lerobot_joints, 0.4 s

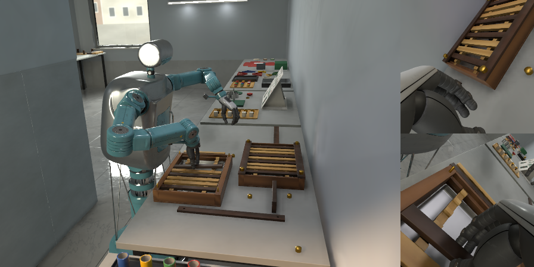R joints 59 77 -58 131 100 -59 -48, 357 -228 64, 6 -1 -100, -2 100 -1, 17, tips 16 29 124, 24 60 126, 7 61 125. L joints 104 61 -92 135 60 -69 61, 458 180 137, 0 0 -100, -94 34 0, 25, tips 15 -26 124, 23 -67 125, 6 -67 125. Torso joints 230. Base. Camera 699 -1574 686, -21 92 -33, 98 21 -4
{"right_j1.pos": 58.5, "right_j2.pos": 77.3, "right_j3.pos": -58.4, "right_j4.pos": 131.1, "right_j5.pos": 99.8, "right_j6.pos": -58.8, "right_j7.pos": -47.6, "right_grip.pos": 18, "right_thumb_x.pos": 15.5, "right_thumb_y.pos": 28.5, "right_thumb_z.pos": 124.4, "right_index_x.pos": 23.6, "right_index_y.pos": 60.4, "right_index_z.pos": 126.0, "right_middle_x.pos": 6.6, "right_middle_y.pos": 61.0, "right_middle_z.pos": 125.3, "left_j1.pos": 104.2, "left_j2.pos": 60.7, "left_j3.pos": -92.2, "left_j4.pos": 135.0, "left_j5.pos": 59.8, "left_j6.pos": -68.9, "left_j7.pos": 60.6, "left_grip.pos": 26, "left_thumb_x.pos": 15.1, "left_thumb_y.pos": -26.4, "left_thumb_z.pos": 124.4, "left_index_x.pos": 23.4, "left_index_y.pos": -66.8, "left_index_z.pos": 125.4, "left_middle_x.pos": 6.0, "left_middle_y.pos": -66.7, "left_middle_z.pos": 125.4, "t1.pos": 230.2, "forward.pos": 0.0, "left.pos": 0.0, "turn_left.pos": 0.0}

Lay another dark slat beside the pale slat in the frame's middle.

{"right_j1.pos": 58.9, "right_j2.pos": 74.6, "right_j3.pos": -58.9, "right_j4.pos": 128.0, "right_j5.pos": 101.2, "right_j6.pos": -61.9, "right_j7.pos": -47.3, "right_grip.pos": 3, "right_thumb_x.pos": 17.5, "right_thumb_y.pos": 43.4, "right_thumb_z.pos": 120.5, "right_index_x.pos": 22.2, "right_index_y.pos": 51.6, "right_index_z.pos": 123.1, "right_middle_x.pos": 5.7, "right_middle_y.pos": 56.2, "right_middle_z.pos": 123.1, "left_j1.pos": 104.2, "left_j2.pos": 60.7, "left_j3.pos": -92.2, "left_j4.pos": 135.0, "left_j5.pos": 59.8, "left_j6.pos": -68.9, "left_j7.pos": 60.6, "left_grip.pos": 27, "left_thumb_x.pos": 15.3, "left_thumb_y.pos": -26.5, "left_thumb_z.pos": 124.5, "left_index_x.pos": 23.3, "left_index_y.pos": -66.8, "left_index_z.pos": 125.3, "left_middle_x.pos": 6.0, "left_middle_y.pos": -66.8, "left_middle_z.pos": 125.4, "t1.pos": 230.2, "forward.pos": 0.0, "left.pos": -0.1, "turn_left.pos": 0.0}
